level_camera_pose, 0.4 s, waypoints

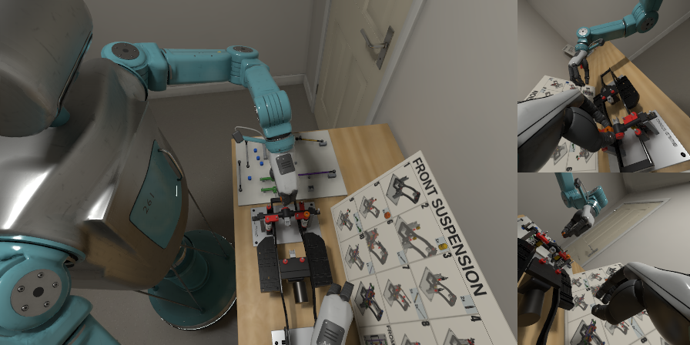R 126 587 79, 37 82 43, 32 -55 78, 12, tips 15 33 124, 21 60 125, 4 60 125. L 28 581 310, 1 100 -2, -32 2 95, 3, tips 15 -33 124, 16 -58 125, 6 -45 62. Base. Camera 732, -5 83 55, 100 6 0
R532647270537582543532445578012t500500500i500500500m500500500 L507645327501600498468502595003t500500500i500500500m500500500 B500500500

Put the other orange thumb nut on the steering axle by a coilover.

R531647270537582543532445577012t500500499 L497649319500600497489503599000t501494498i501506498
